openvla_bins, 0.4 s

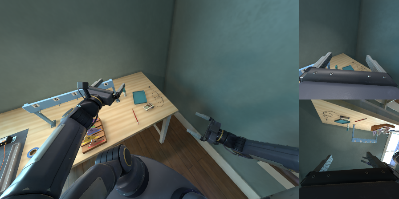R 252 130 570, -79 -40 47, -59 70 -40, 110. L -187 -79 493, 23 -66 71, 97 21 -12, 110. Camera 717, 0 -68 -73

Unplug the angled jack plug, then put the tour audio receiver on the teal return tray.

126 125 129 133 131 121 162 131 128 133 123 125 123 255
